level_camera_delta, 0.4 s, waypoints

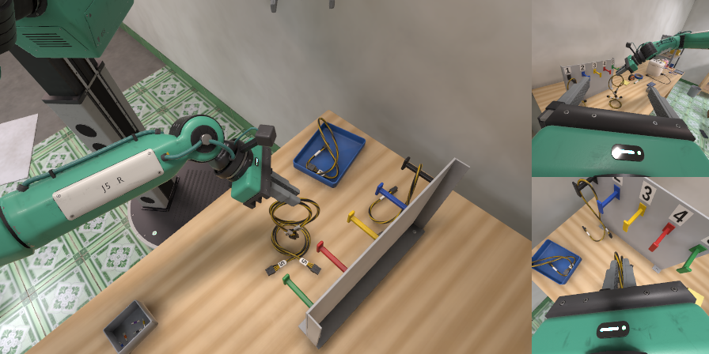R -8 522 288, 67 73 -12, -1 -16 -99, 10. L 36 378 668, -11 7 -99, -99 3 11, 110. Camera 778, -9 84 53, 99 11 0

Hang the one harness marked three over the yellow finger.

R562480514495471501490 L500500500500500500500
